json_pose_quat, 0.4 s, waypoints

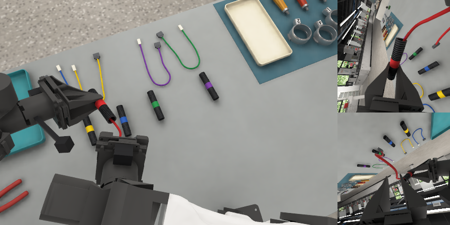R 262 -75 242, 76 -6 -65, 26 94 22, 30. L 394 -43 231, 36 -85 -39, -40 23 -89, 20. Camera 154 -147 760, 32 -8 -94, -22 -98 1
{"right": {"position": [0.262, -0.075, 0.242], "rotation": [0.416, 0.168, 0.893, 0.044], "gripper": 0.030}, "left": {"position": [0.394, -0.043, 0.231], "rotation": [0.035, -0.280, 0.784, -0.553], "gripper": 0.020}}

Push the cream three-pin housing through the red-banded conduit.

{"right": {"position": [0.279, -0.067, 0.241], "rotation": [0.415, 0.183, 0.890, 0.031]}, "left": {"rotation": [0.035, -0.279, 0.784, -0.554], "gripper": 0.016}}
